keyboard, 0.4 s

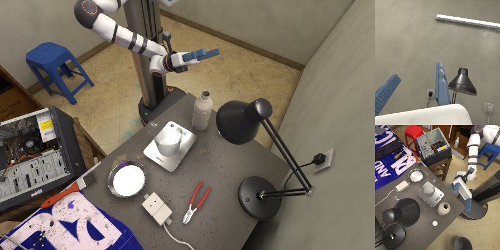R 68 354 504, 77 -57 -30, -59 -44 -68, 96. Camera 1515, 4 84 53, 100 -5 0

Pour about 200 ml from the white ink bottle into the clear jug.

> a40 f100 w4 i28 e14 j4
